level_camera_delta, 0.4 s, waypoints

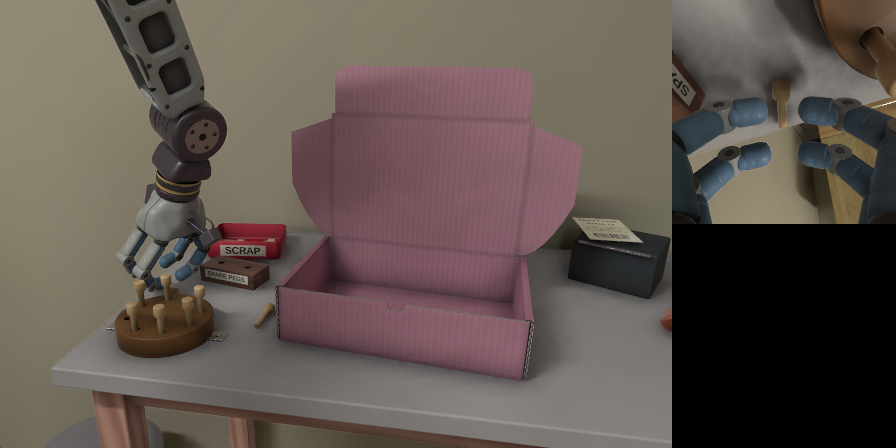R -259 325 720, -28 94 19, -56 0 -83, 19, tips 19 -18 130, 18 18 130, -18 18 130, -18 -18 130. Camera 1130, 0 31 95, 100 -1 0

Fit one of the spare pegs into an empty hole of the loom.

R500521502500501501500t500500500i500500500m500500500r500500500
